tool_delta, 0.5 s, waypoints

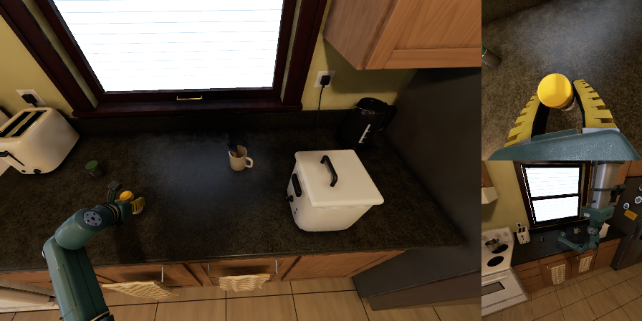R -387 618 344, -3 71 70, 100 0 5, 40. Base. Camera 702, 0 75 66, 100 0 0

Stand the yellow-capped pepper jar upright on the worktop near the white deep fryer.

R500501500500500500463 B607466498
